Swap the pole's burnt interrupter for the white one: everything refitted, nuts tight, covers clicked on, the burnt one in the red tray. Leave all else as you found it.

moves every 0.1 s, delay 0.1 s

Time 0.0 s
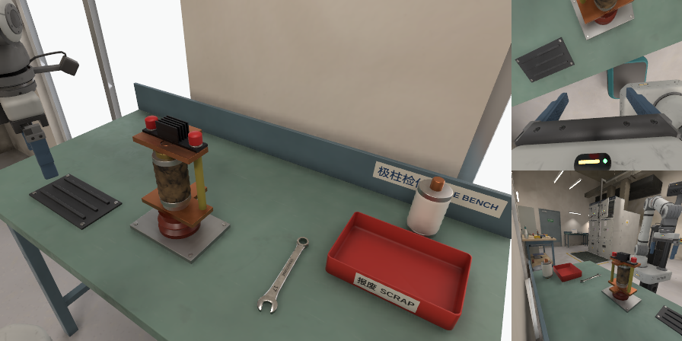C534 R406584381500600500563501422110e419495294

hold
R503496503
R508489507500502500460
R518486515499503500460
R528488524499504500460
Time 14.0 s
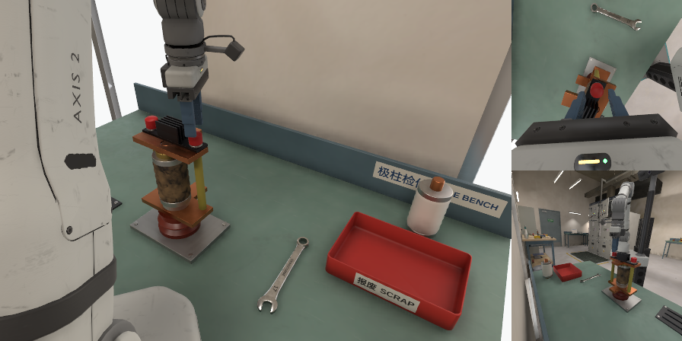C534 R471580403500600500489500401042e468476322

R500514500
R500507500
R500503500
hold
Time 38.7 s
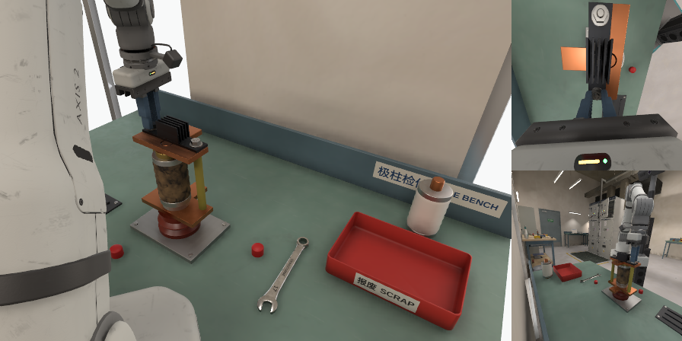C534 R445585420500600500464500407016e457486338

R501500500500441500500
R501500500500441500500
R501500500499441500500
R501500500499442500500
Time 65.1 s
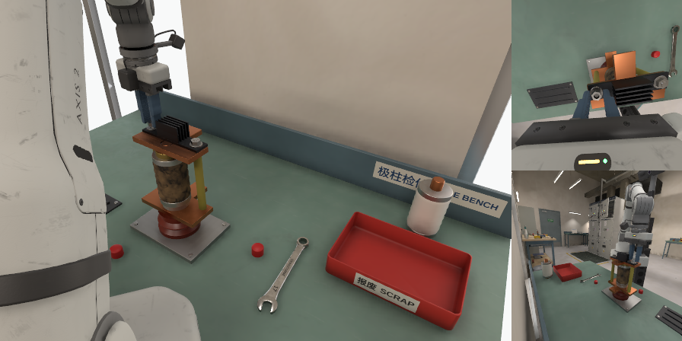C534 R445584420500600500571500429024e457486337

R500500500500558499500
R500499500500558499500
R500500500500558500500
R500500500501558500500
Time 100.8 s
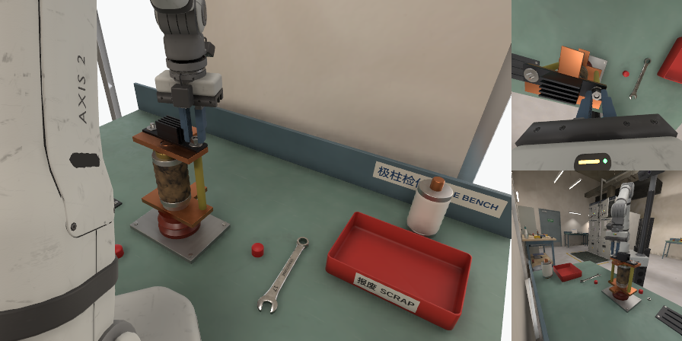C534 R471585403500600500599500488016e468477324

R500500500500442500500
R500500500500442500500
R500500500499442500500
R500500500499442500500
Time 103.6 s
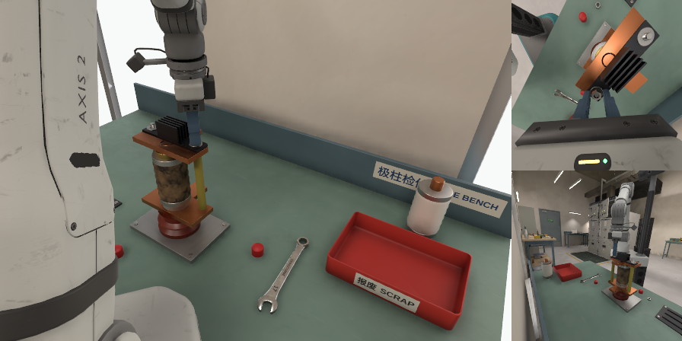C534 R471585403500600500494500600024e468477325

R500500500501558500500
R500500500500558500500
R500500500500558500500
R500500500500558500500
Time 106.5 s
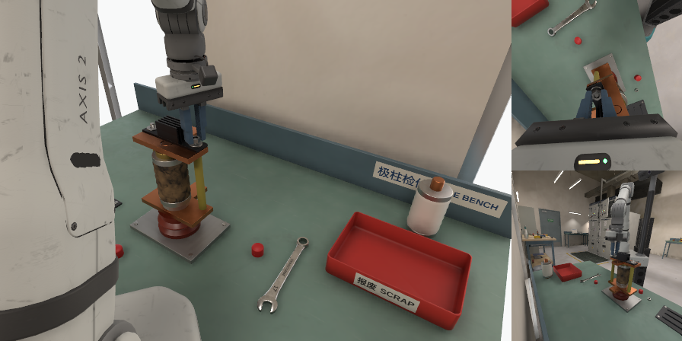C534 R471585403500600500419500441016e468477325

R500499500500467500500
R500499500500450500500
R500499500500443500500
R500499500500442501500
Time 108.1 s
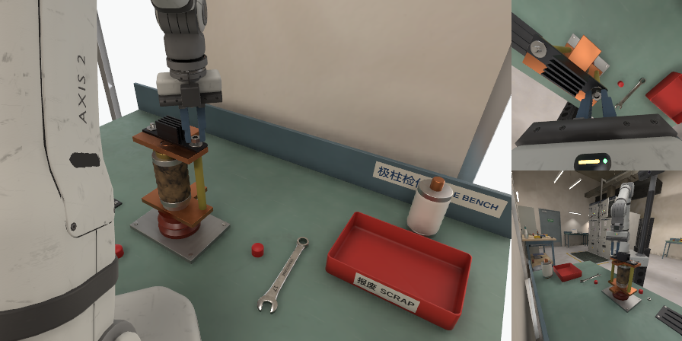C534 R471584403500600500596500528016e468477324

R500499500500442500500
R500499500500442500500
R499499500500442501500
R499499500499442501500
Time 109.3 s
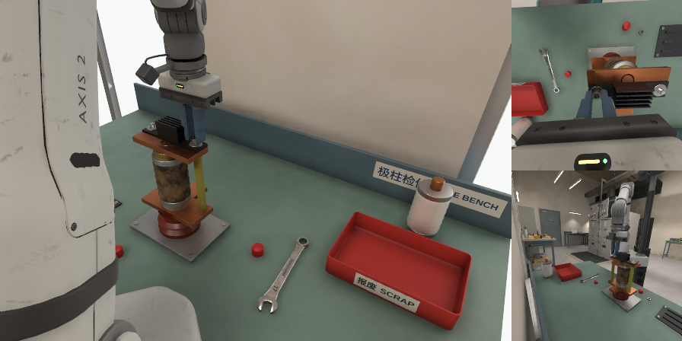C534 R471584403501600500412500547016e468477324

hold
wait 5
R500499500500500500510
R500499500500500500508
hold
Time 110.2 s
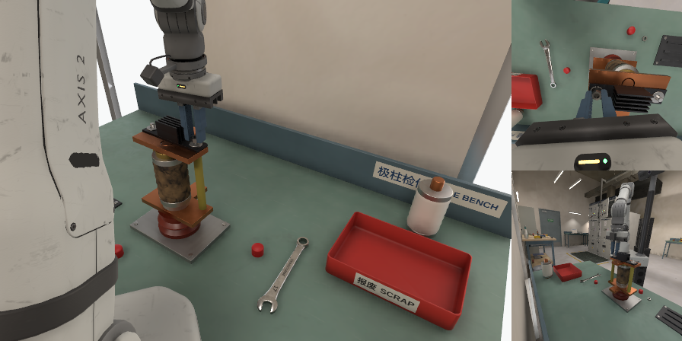C534 R471584403500600500409500541016e468477324

hold
hold
hold
R500500500500512500500
R500500500500533500500
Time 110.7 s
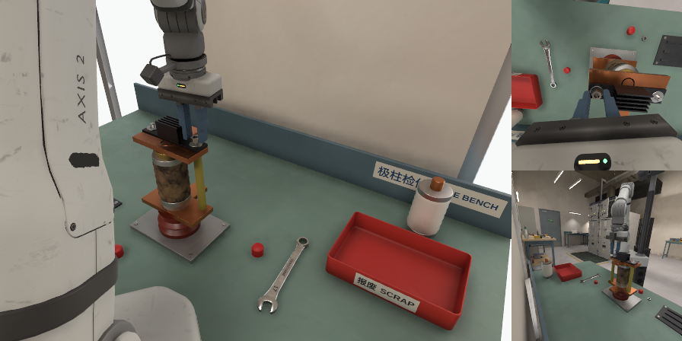C534 R471584403500600500409500541024e468477324

R500500500500550500500
R500499500500557500500
R500499500500558500500
R500500500500558500500
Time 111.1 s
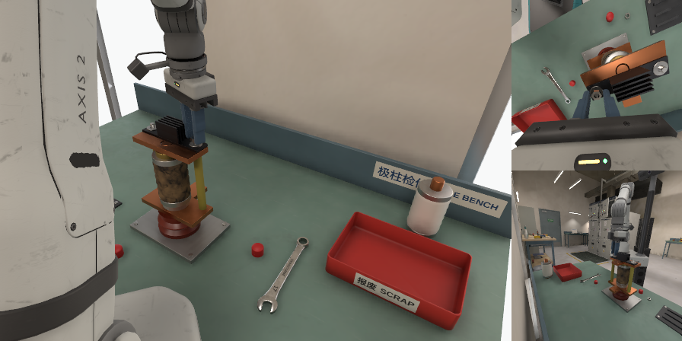C534 R471584403500600500447500585024e468477324

R500500500500558500500
R500500500500558499500
R500500500500558499500
R499500500500558499500
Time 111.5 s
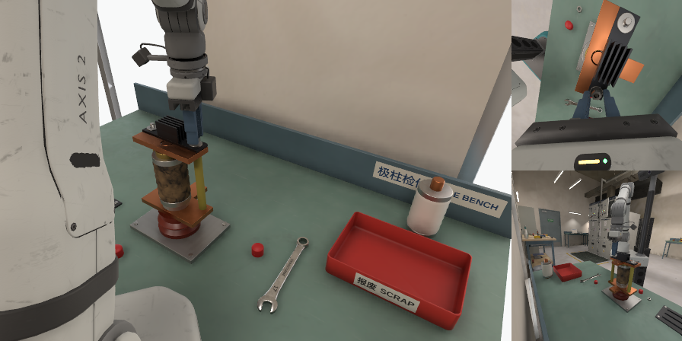C534 R471584403500600500524500597024e468477324

R500500500501558500500
R500499500501558500500
R500499499500558500500
R500500499500558500500
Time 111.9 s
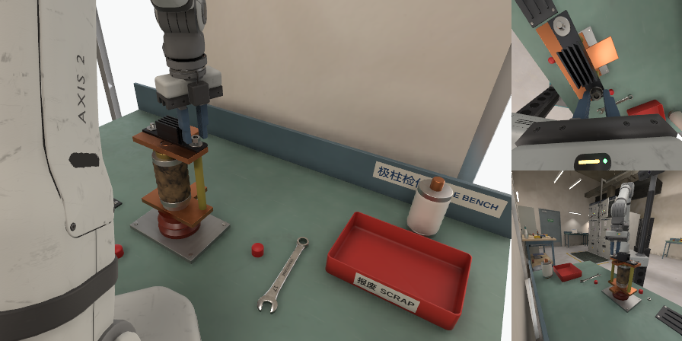C534 R471584403500600500587500550024e468477324

R500500500500558500500
R500500500500558500500
R500500500500558500500
R500500500500558500500
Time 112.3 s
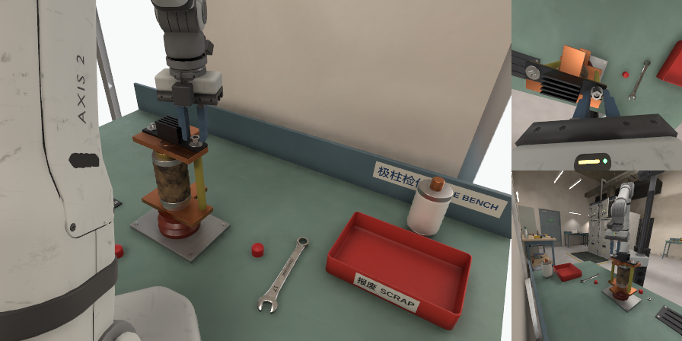C534 R471584403500600500596500472024e468477324

R500500500500558499500
R500499500500558499500
R500500500500558500500
R500500500501558500500
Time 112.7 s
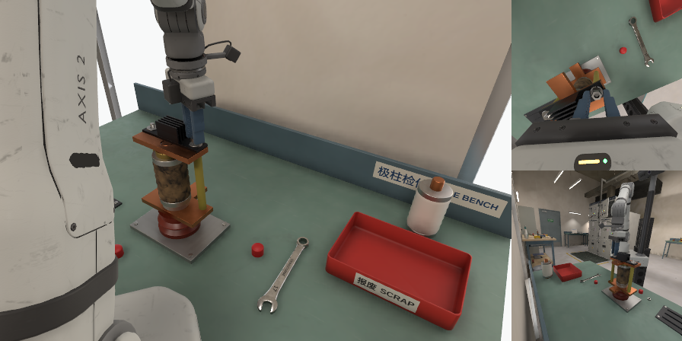C534 R471584403500600500546500411024e468477324

R500500500501558500500
R500499500500558500500
R500500500500558500500
R500500500500558499500
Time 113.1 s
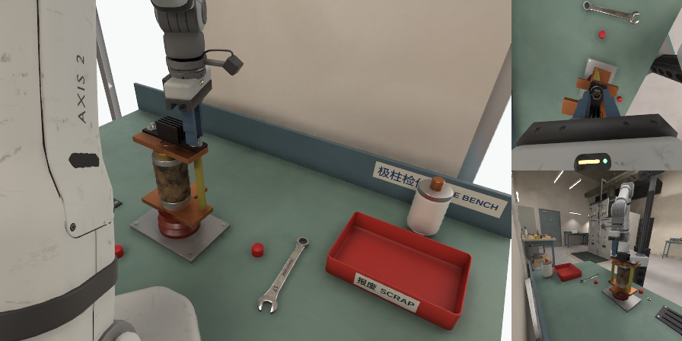C534 R471584403500600500468500405024e468477324

R499500500500546499500
R500499500500525500500
hold
hold
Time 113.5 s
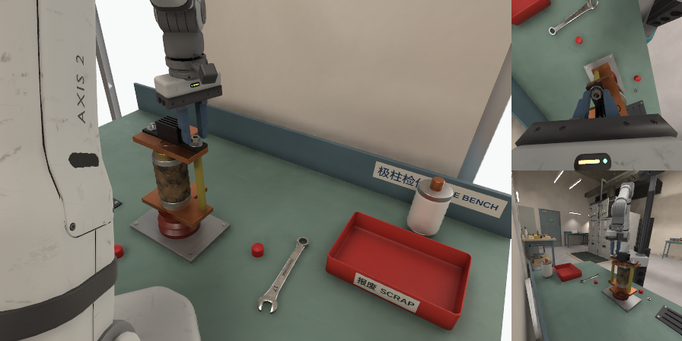C534 R471584403500600500419500441024e468477324

R499500500500499500476
hold
R500500500500500500500
hold
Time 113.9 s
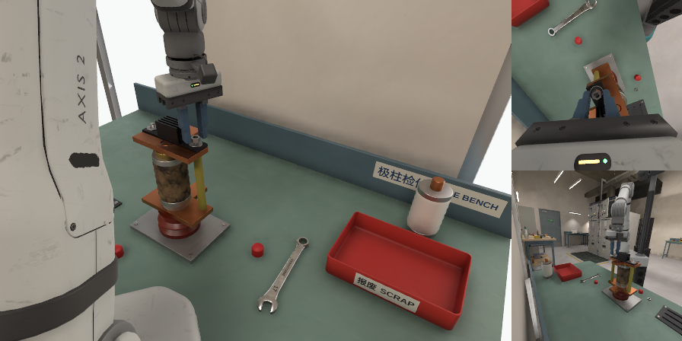C534 R471584403500600500419500441023e468477324

hold
hold
R500500499500488500500
R500500499500467500500
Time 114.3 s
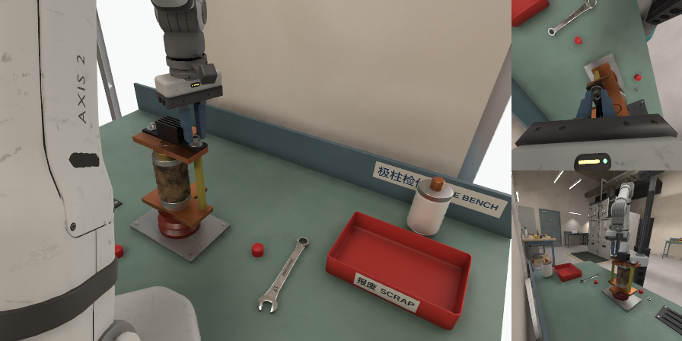C534 R471584403500600500419500441016e468477324

R500500500500449500500
R500500500500443500500
R500500500500442500500
R501500500500442501500
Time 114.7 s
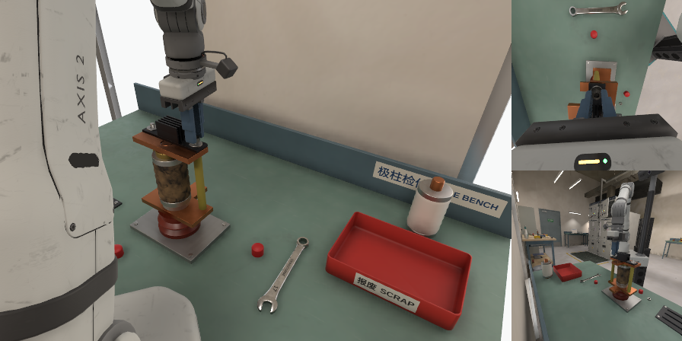C534 R471584403500600500465500406016e468477324

R501500500499442501500
R501500500499442500500
R501500500500442500500
R501500500500442500500
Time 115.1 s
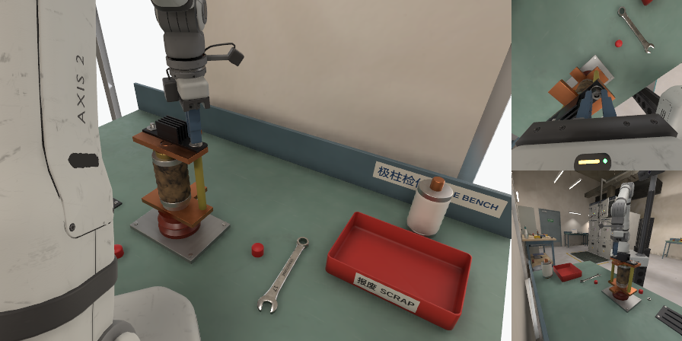C534 R471584403500600500543500410016e468477324

R500500501500442500500
R500500501500442500500
R500500501500442500500
R500500501500442500500
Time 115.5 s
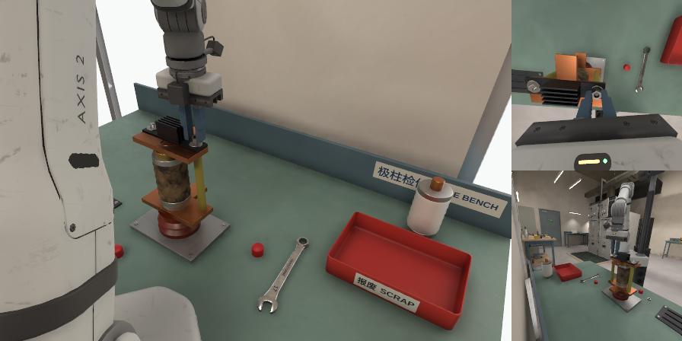C534 R471584403500600500595500469016e468477324

R500500501500442500500
R500500501500442501500
R500500501499442501500
R499500501499442500500
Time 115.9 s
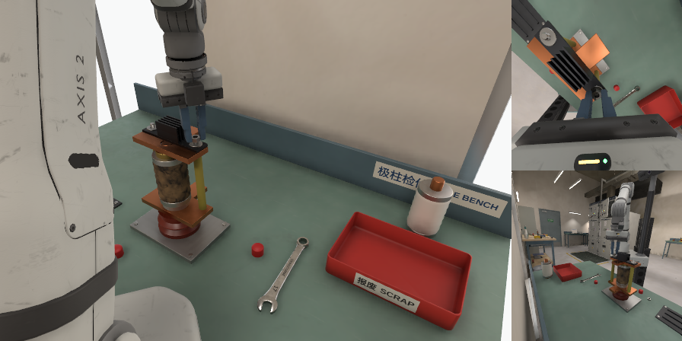C534 R471584403500600500588500547016e468477324

R499500501500442500500
R499500501500442501500
R499500501500442501500
R499500500500442501500
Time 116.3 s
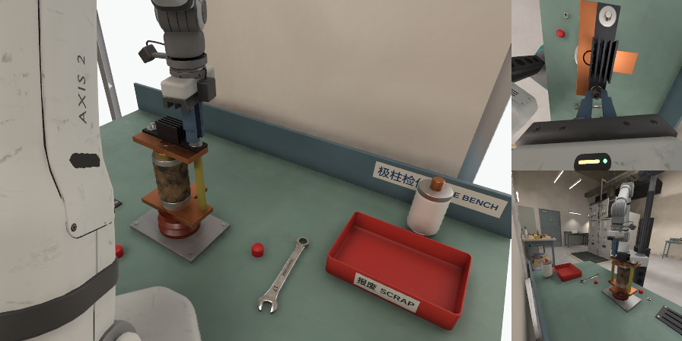C534 R471584403500600500528500596016e468477324

R499500500500442501500
R499500500500442501500
R499499500500442501500
R499499500500442501500
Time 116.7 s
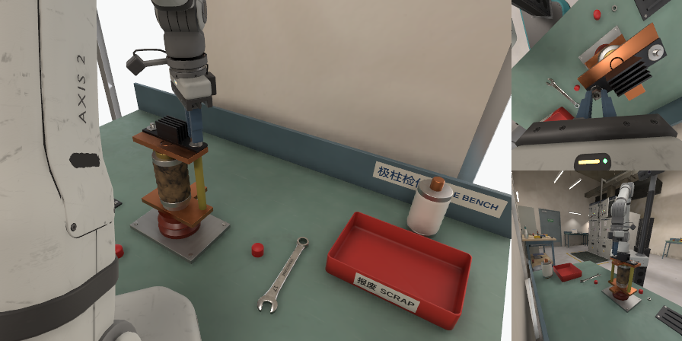C534 R471584403500600500450500586016e468477324

R499498500500454500500
R499496500500475500500
R499495499
hold
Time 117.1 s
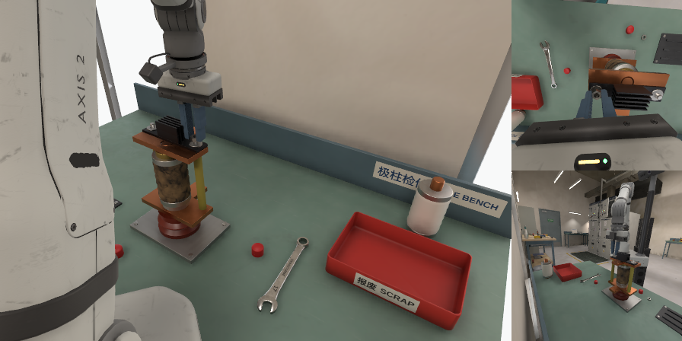C534 R471583403500600500409500541016e468477324

hold
hold
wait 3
R500501500
hold
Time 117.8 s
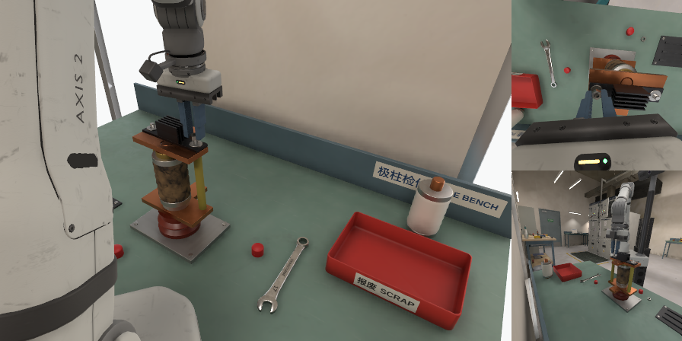C534 R471582403500600500409500541016e468476323

hold
hold
R503494497500502500500
R507491492500504500500
R516500482500509500500
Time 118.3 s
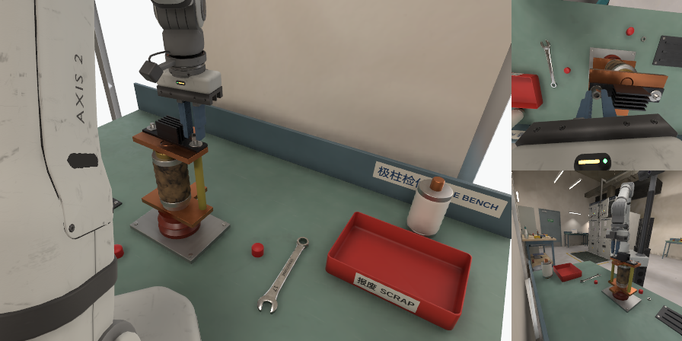C534 R471582403500600500409500542016e468476323

R523517473500513500500
R528531469500516500500
R528538469499518500500
R526543471499519500500
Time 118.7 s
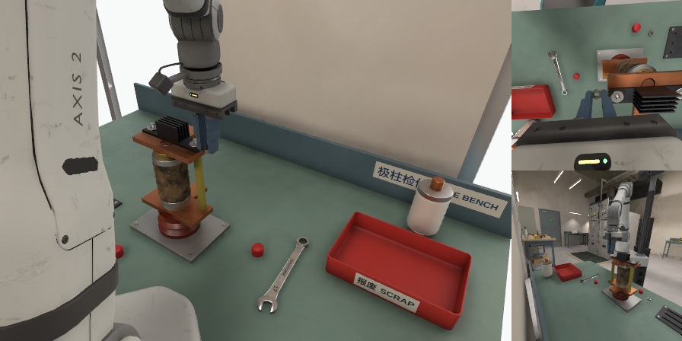C534 R480587394500600500417500556016e471474319

R523548475500519500500
R518552479500519499500
R513554483500519499500
R508556487500518500500
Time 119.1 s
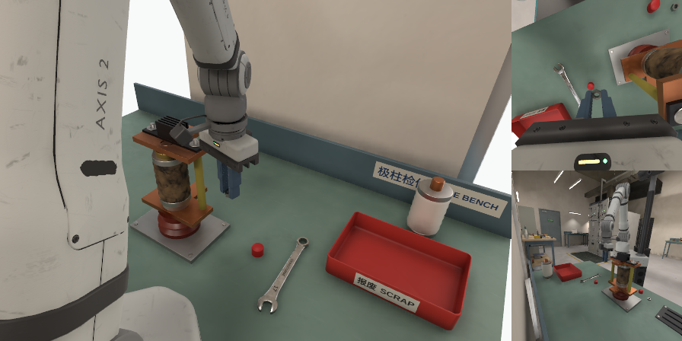C534 R489606384500600500435500576016e477478324

R505556489500518500500
R502557489500519500500
R500555491501518499500
R499547492501515500500
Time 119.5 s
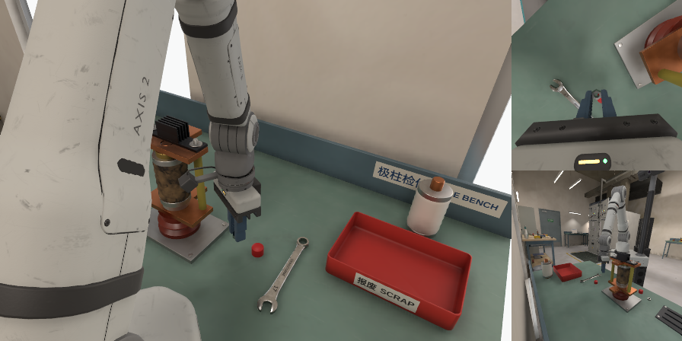C534 R492629379500600499457500590016e482488338

R499536495500511500500
R500525497500506500500
R500518499
R500510500
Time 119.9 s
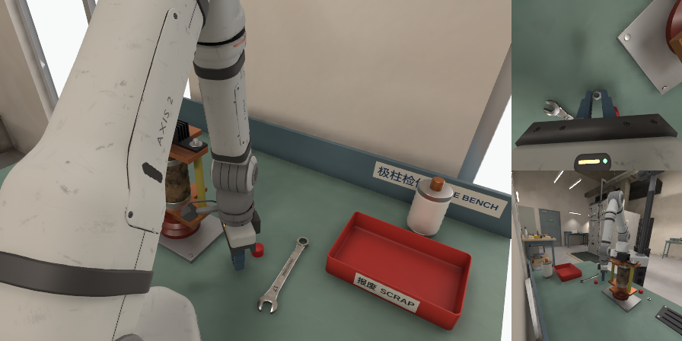C534 R492645377500600500472500596016e485499349

R500503500500500500500
R500501500
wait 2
R500501500500500500511
hold
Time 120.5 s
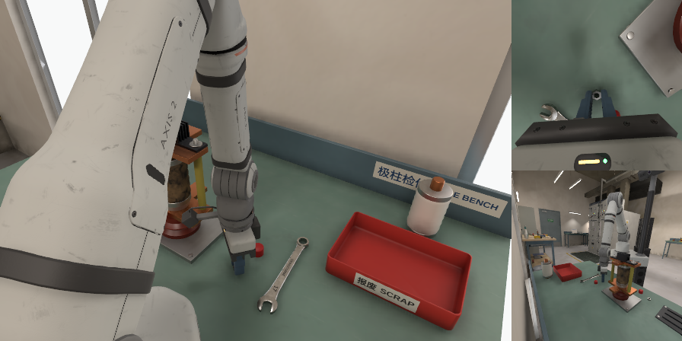C534 R492648377500600500472500596016e485500350

hold
hold
hold
hold
hold
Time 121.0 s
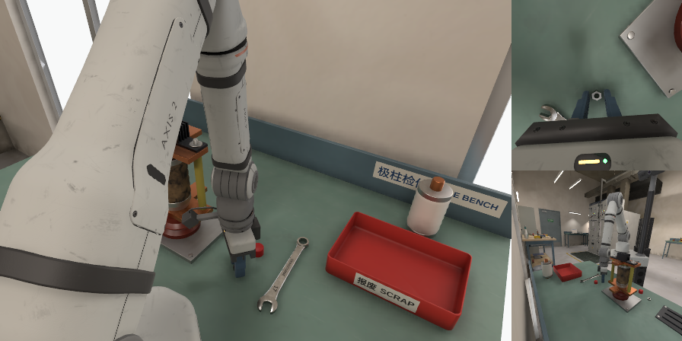C534 R492648377500600500472500596027e485501350

hold
R500488501500502500500
R500475502500505500500
R500459506500509500500
R500451510500513500540
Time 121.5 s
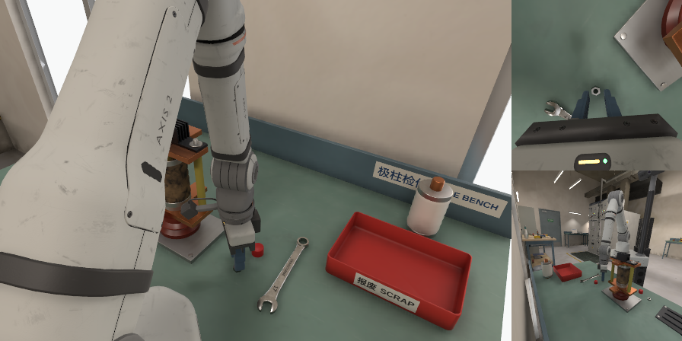C534 R492642377500600500477500597027e485497348

R499445514500515500540
R496444513500516500540
R492444515500516500540
R488446517500516500540
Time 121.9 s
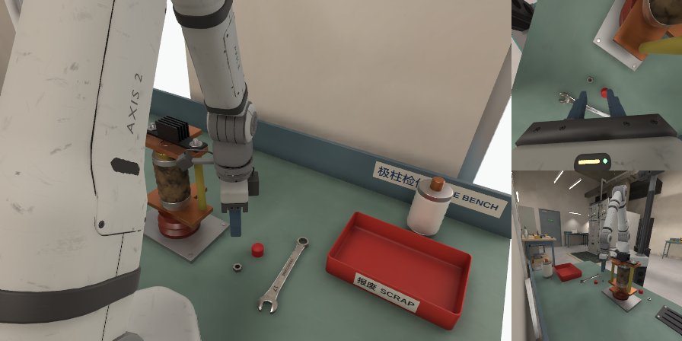C534 R491619382500600500498500600041e480485334

R483449520499516500540
R478452522499516500540
R473456526500516500540
R469460529500516500537
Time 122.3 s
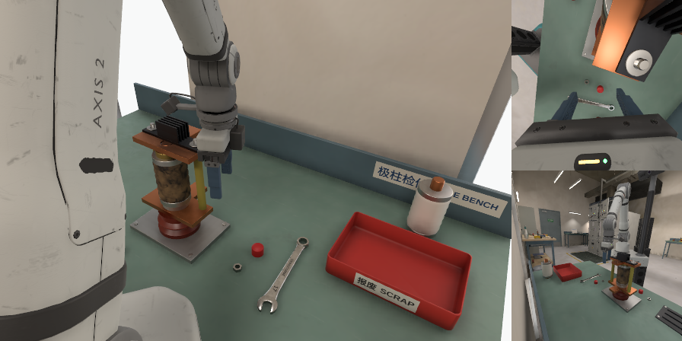C534 R483599390500600500520500598077e474477324

R467464532500516500500
R467466534500516500500
R468469536500516500500
R470472536500515500500
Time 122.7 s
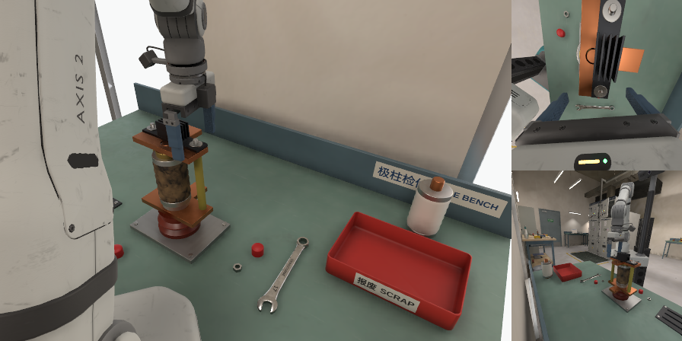C534 R469584403500600500541500591110e468477323

R475482530500512500500
R482493523500509500500
R491508512501505500500
R497519505
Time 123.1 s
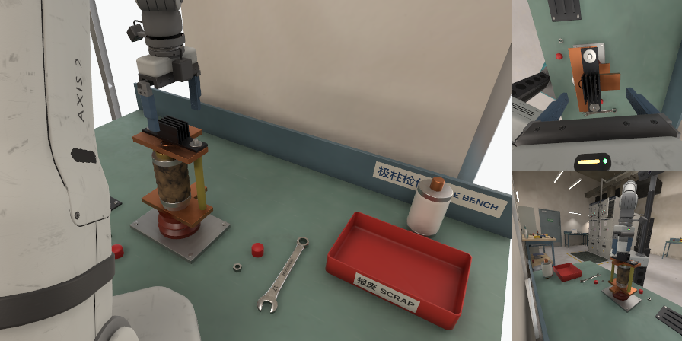C534 R460578414501600499556500583110e464480329

R500524500
R500522500500500501500
R500514500
hold
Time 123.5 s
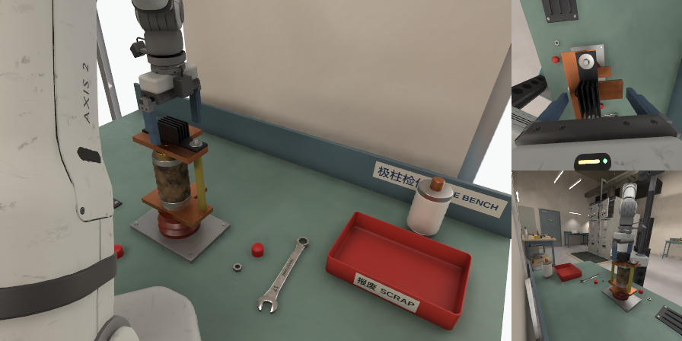C534 R460587414500600500556500583110e464483333

hold
hold
hold
R500504499
R500508498
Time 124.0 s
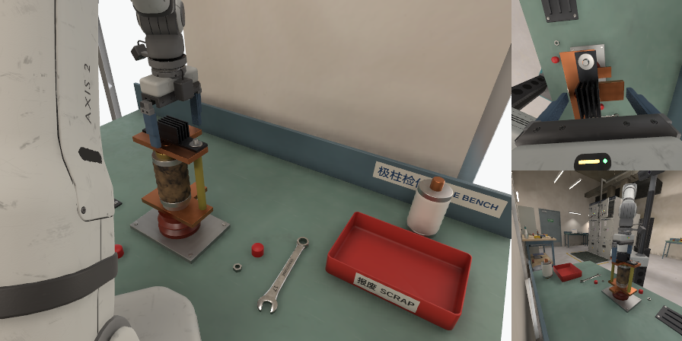C534 R460587414500600500556500583110e464483334

R500510499
R500507500
hold
R500501500
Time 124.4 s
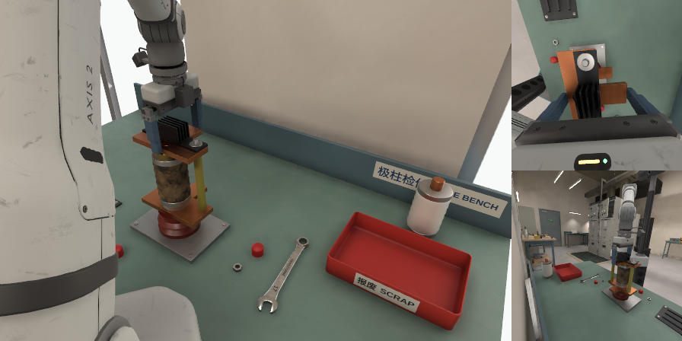C534 R460591414500600500556500583110e464484335

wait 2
R500499500500500500460
R500499500500500500460
R500500500500500500460
R500500499500500500490
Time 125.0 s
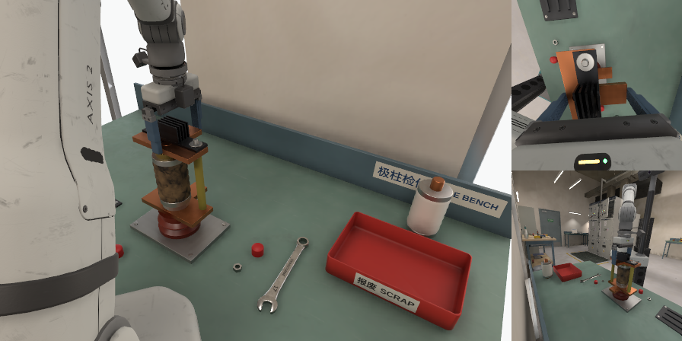C534 R460591414500600500556500583108e464484335

R500500499500500500490
R500500500500500500490
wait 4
R500493500
R500487500
R500480500
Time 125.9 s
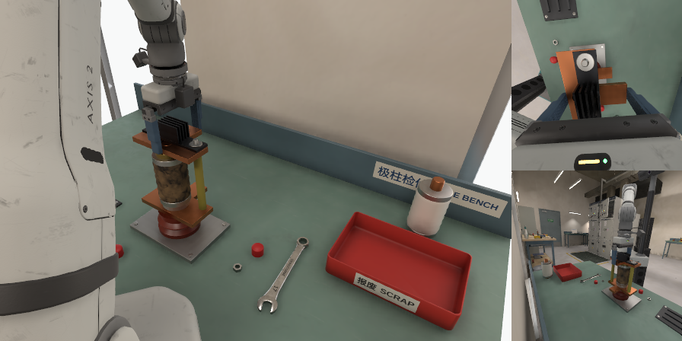C534 R460591414500600500556500583108e464484335

R500477499
R500473500
R503475502
R514480510
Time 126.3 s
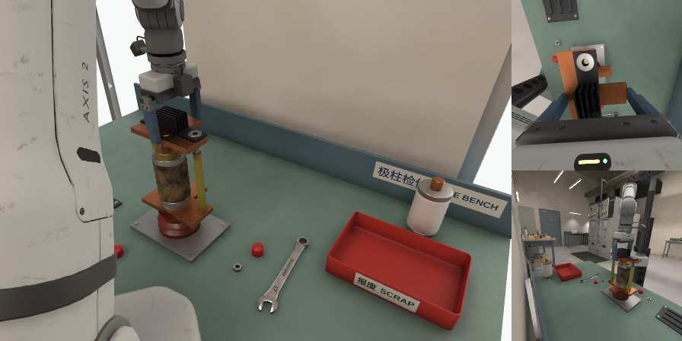C534 R460584414500600500556500583108e464482332

R527490519
R537504527
R540518527
R537532521
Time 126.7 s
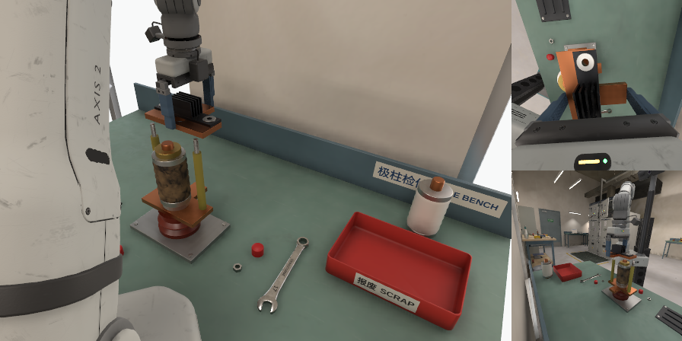C534 R469581421500600500556500583108e467484336

R532542515
R525549509
R521551504
R519552502
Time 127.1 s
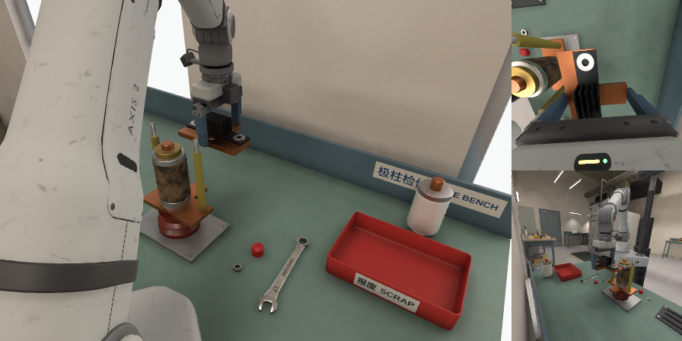C534 R482598429500600500556500583108e474495347

R518552501
R519552502
R521551504
R524549506
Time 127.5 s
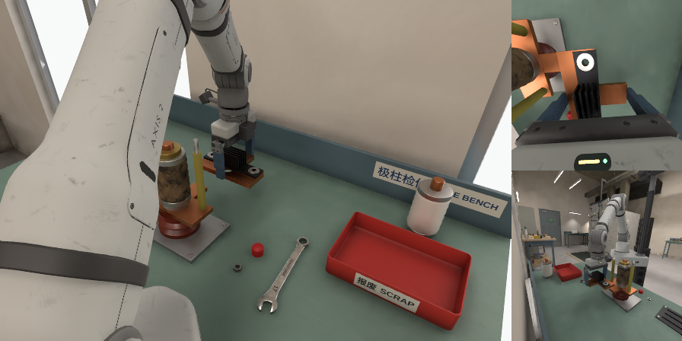C534 R490620430500600500556500583108e479506356

R524546508
R520538507
R514529505
R507520503
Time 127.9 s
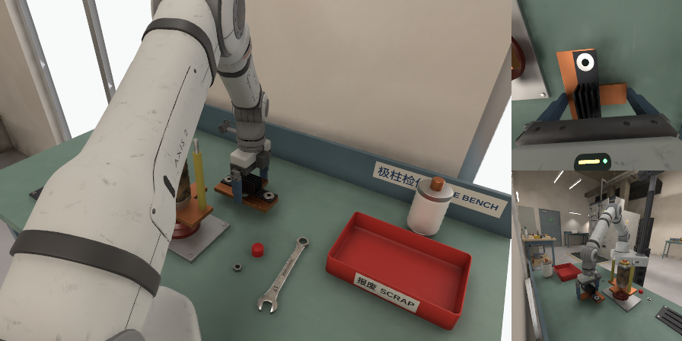C534 R499640434500600500556500583108e485521364

R502514500
R499505499
hold
R499500499
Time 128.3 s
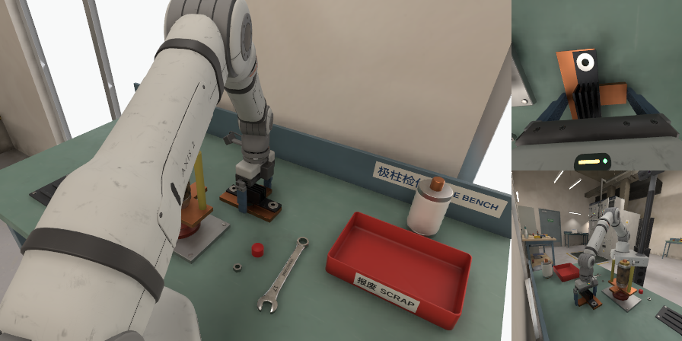C534 R501647435500600500556500583108e486527367

hold
hold
R500498499
R500501499500500500510
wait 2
